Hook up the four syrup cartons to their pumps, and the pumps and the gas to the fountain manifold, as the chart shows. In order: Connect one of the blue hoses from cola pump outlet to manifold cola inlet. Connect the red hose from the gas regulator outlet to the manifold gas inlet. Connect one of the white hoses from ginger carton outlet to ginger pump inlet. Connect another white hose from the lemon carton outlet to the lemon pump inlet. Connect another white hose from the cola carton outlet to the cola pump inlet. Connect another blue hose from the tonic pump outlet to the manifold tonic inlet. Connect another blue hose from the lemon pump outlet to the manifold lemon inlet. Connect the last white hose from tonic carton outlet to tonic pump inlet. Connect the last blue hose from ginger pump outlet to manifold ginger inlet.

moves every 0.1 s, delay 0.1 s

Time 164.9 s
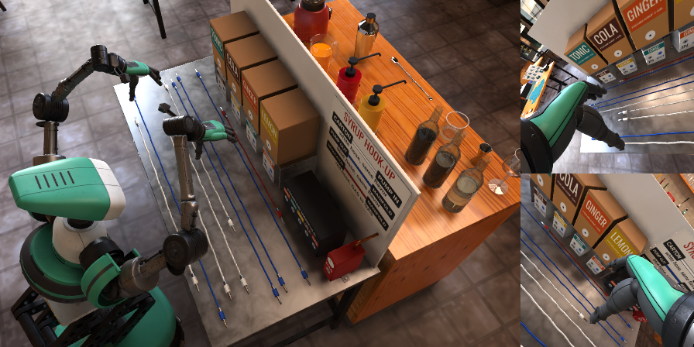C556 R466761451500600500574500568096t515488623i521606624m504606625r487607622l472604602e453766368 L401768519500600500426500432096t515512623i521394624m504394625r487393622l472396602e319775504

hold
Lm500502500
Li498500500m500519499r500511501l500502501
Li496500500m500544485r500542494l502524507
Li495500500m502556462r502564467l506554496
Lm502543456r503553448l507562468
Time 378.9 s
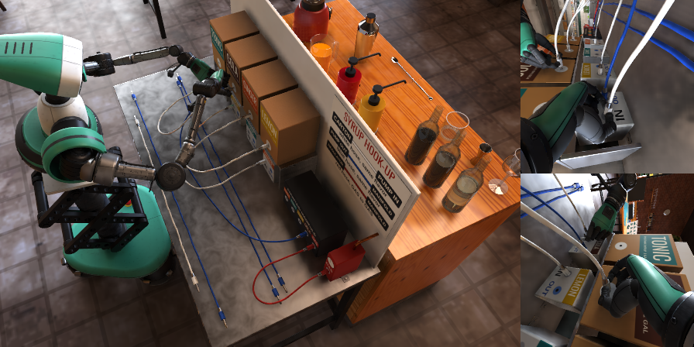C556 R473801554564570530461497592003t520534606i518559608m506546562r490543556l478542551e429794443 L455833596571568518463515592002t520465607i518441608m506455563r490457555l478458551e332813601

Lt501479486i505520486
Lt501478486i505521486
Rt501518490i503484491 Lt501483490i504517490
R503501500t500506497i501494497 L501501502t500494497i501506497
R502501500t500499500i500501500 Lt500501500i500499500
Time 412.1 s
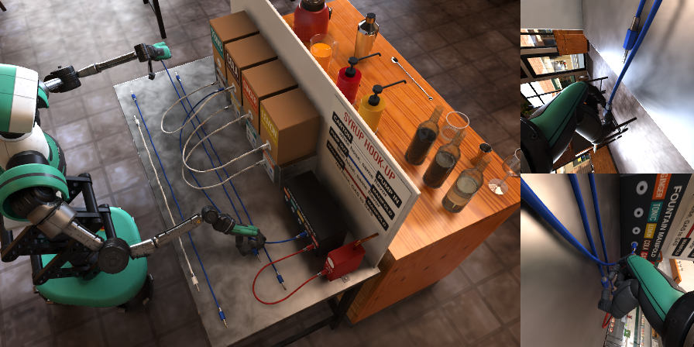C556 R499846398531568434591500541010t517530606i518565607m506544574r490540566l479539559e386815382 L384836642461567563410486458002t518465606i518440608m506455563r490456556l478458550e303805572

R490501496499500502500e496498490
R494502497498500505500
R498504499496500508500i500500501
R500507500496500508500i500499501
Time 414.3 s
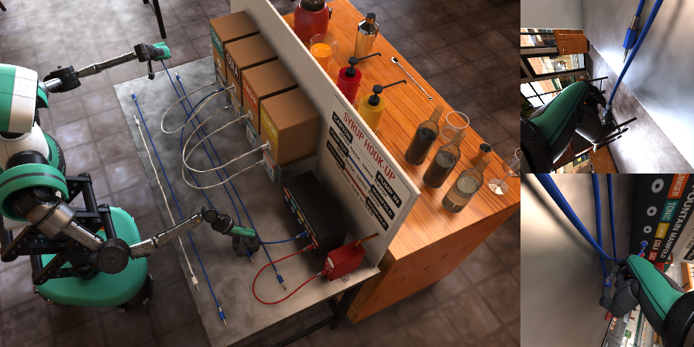C556 R494847396523567430590512541002t517534606i519560606m506544569r490540561l479540556e387814381 L384836642461568563410486458002t518465606i518440608m506455563r490456556l478458550e303805572

hold
R499501499m500500497r500501497l500500498 L501494499
R499492500 L501485498
R497481501t503522485i504479487m500500497l500501498 L499477496501501500500e495491506
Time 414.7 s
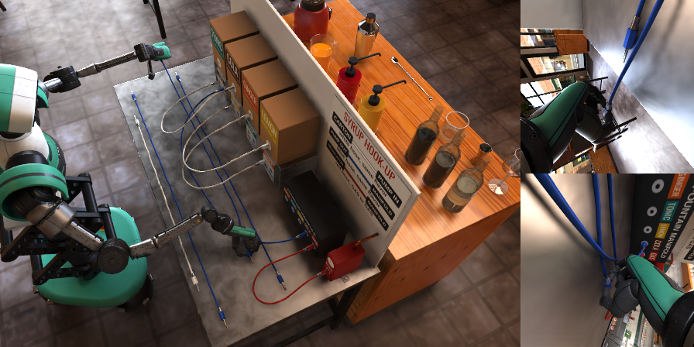C556 R494847396522568430590513541002t517535607i518560607m506544566r490540559l479541553e387814381 L384835642461568563410486458002t518465606i518440608m506455563r490456556l478458550e303805572

R492472501499498499500 L495473493502503500500
R485468500499496498500t501519487i503483490m500501498r499501499 L488470488502505499500
R479464498499495496500t501515491i502486493l500501498 L481467483504507499500t500489494i502511494
R475461497498493495500t501517489i502485491m500501499l500501499 L477464481505508498500
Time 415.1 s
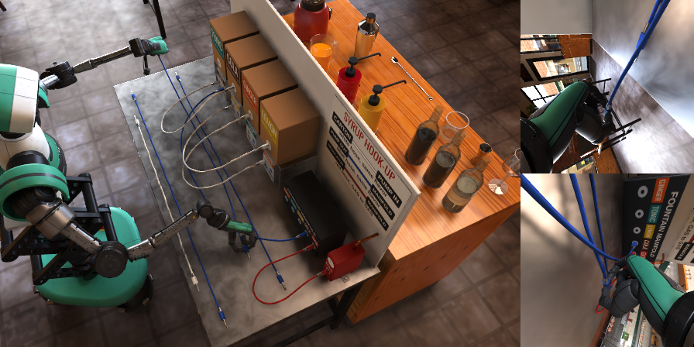C556 R492839396524567430589513543002t519534607i519559607m506544563r490541557l478542552e386812377 L383826640463566565409487461002t518465606i518440608m506455563r490456556l478458550e297801575

R472459496497492496500t502519488i503483490r500502499 L476462480505509498500t501487492i503513492
R473458495498492496500t502521486i503481488 L475460481506510498500t501484490i503515490
R475457495498492495500t502523484i503479486 L476459484506510498500t501482489i503517489
R479460495498493496500l500499500 L479462487505509499500t502481488i502519487
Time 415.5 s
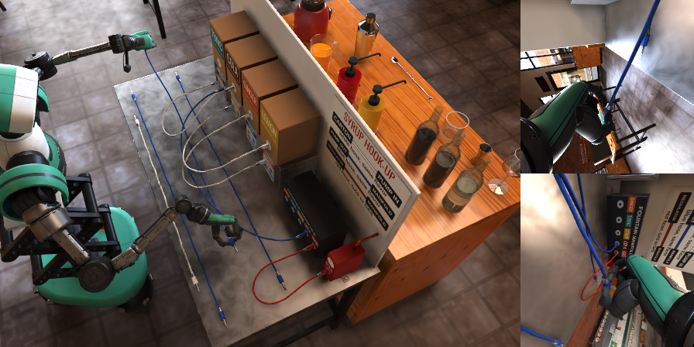C556 R480819395538562431584507554002t519534608i518559607m506545562r490543556l478543551e379807363 L372808631476560576404494474002t518464606i521440608m506455563r490456556l478458550e278791578

R484467496498495497500 L485468489504508499500t502479486i502521485e469416497
R488472496499496497500 L490472490503507499500t503479486
R489473496499496497500 L488473492502506499500
R486465495499494497500 L484467491503507498500
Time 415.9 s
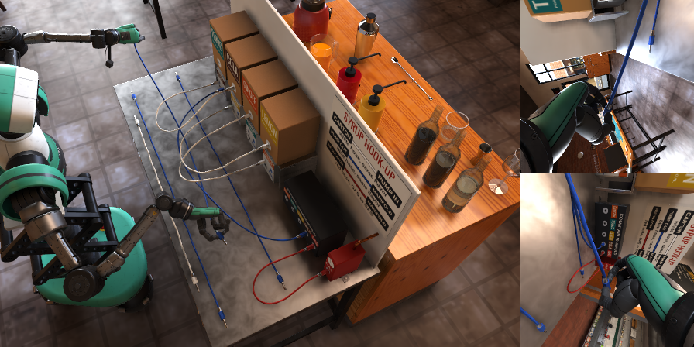C556 R473804393548557434579504561002t519534608i519558608m506545562r490543556l478542551e374800354 L366793626487554583401497486002t518464606i518440608m506455563r490456556l478458550e264759577

R482457494498492496500 L480462491504508498500
R479453494498492495500 L485474494503505499500
R481457494498493495500 L494490498501502499500
R490474497 Lt502480487i504520487
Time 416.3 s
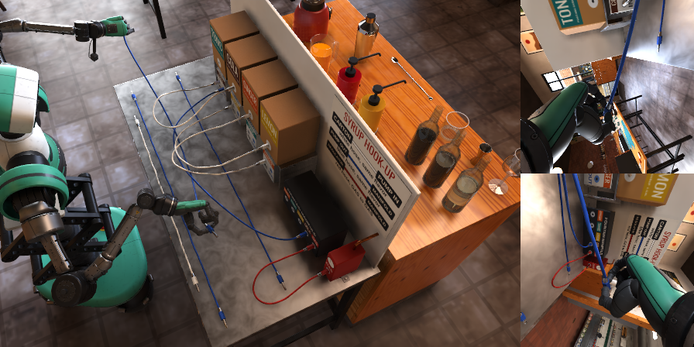C556 R465787391559552438572501569002t519534608i519558608m506545562r490543556l478542551e369797349 L359780622496550587400500496002t519464606i518440608m506455563r490456556l478458550e255741567

R498491499499499500500 Lt501484491i503516490m500500499r500500499
Rt501522485i504481487 L500500501t500489494i502512493m500500498
R500500499500500500500t500517488i503484490l501501500 Lt500490494i502511494m500500499
Rt500513492i502488494m500501499r500501499l500501499
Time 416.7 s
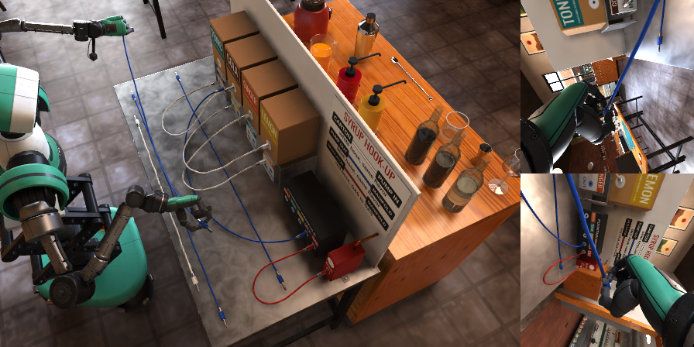C556 R463780391562550440570500572002t519534608i519558608m506545562r490543556l478542551e369797349 L360780622497550587400500497002t518465607i518440608m506455562r490456555l478458550e255741567

Rt499511493i502490495 Lm500500501
Rm500501500
Rm500500501l501499501
hold
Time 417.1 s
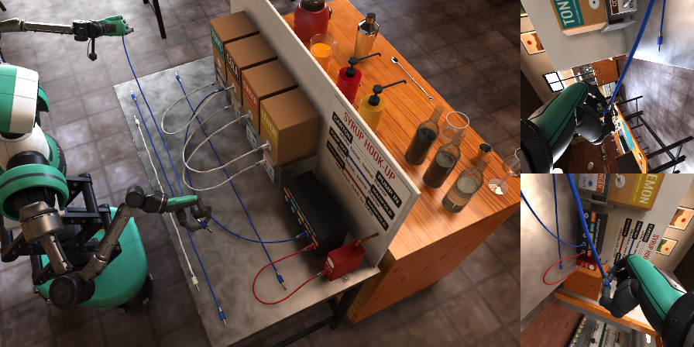C556 R463780391562550440570500572003t518534607i519558608m506546561r490544555l477543550e369797349 L359780622497550587400500497002t518465606i519440608m506455562r490456555l478458550e255741567

Ri502489494m500499501r500499501
hold
hold
hold
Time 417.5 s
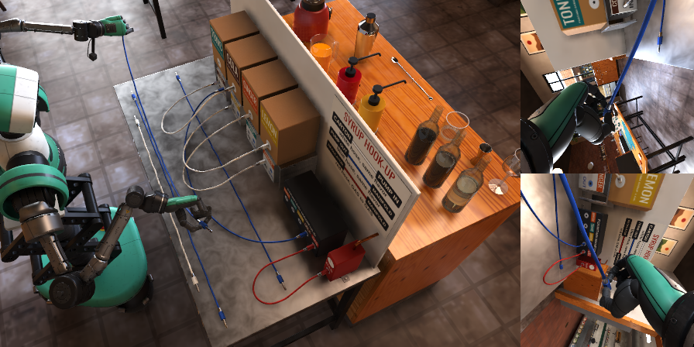C556 R463780390562550440570500572003t517534607i519558608m506545563r490543556l478542551e369797349 L359780622497550587400500497002t518465606i519440608m506455562r490456555l478458550e255741567

hold
hold
hold
hold
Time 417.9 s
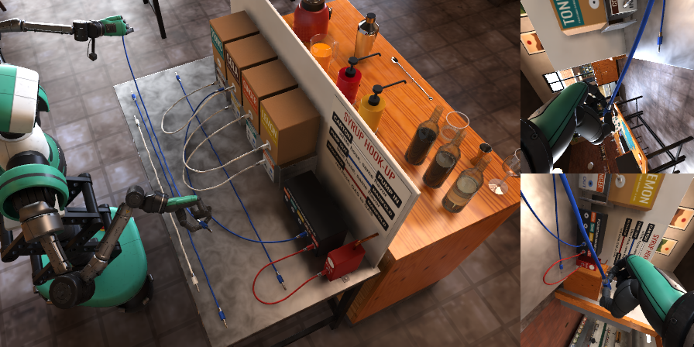C556 R463780391562550440570500572003t517534607i519558608m506545563r490543556l478542551e369797349 L359780622497550587400500497002t518465606i519440608m506455562r490456555l478458550e255741567

hold
hold
hold
hold
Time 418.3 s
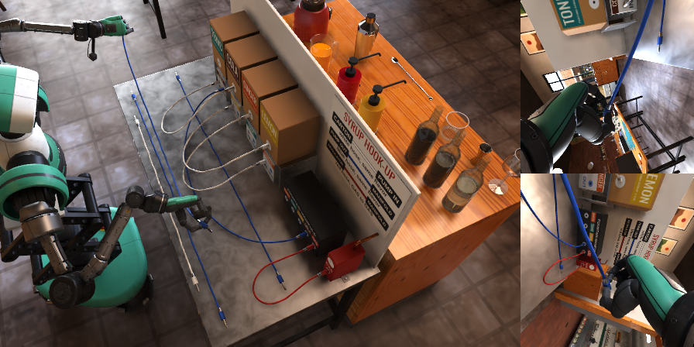C556 R463780391562550440570500572003t517534607i519558608m506545563r490543556l478542551e369797349 L359780622497550587400500497002t518465606i519440608m506455562r490456555l478458550e255741567

hold
hold
hold
hold
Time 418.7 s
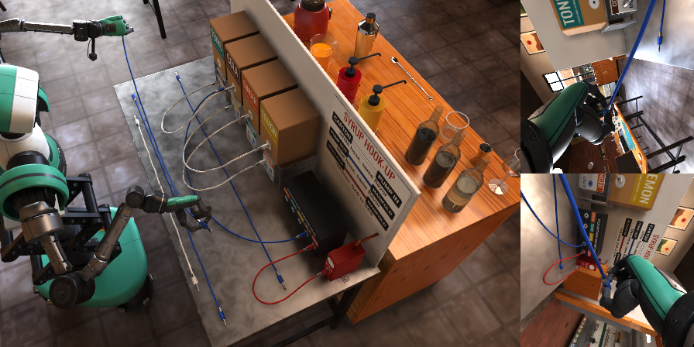C556 R463780391562550440570500572003t517534607i519558608m506545563r490543556l478542551e369797349 L359780622497550587400500497002t518465606i519440608m506455562r490456555l478458550e255741567

B495500500
B482500500
Lt502490495r500500501 B468500500
B463500500
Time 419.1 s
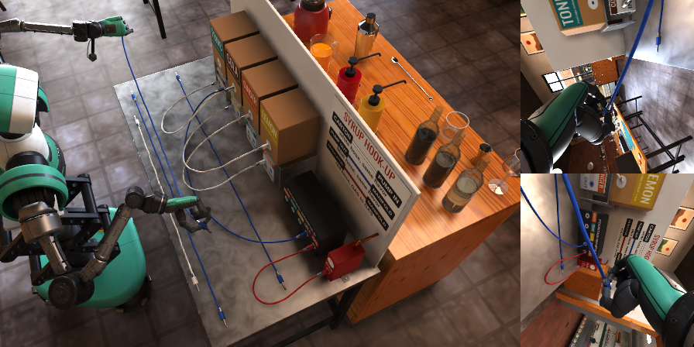C556 R462781390562550439570501572003t517534607i519558608m506545563r490543556l478542551e366797347 L358781622497550586400499496002t518465606i519440608m506455562r490456555l478458550e252741565

B468500500
B482500500
R507504503 B497498500
B508492500
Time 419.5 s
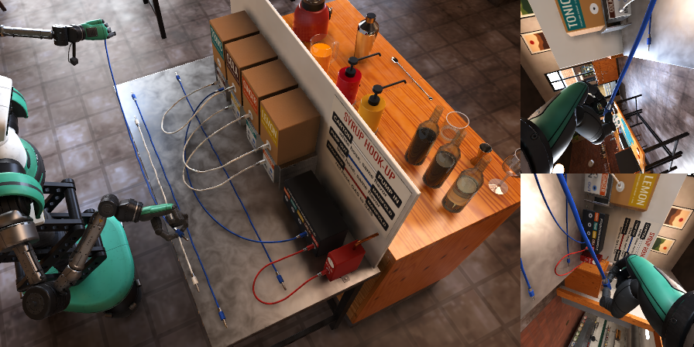C556 R446779383563549440569499572003t517534607i519558608m506545563r490543556l478542551e354797342 L342779615497549587400501497002t519465606i519441608m506455562r490457556l478458550e240741560

B515485500
B521479500
B527473500
B532468500
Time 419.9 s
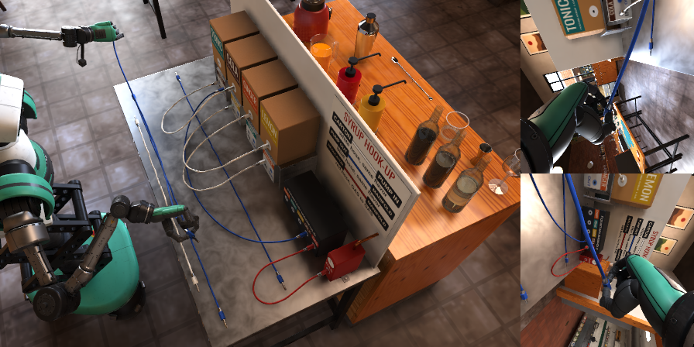C556 R454780382562549439570500572003t517534607i519558608m506545563r490543556l478542551e362797339 L351780614497550587400500497002t519465606i519441608m506455562r490457556l478458550e248741557

B537465500
B540462500
B541460500
B541460500
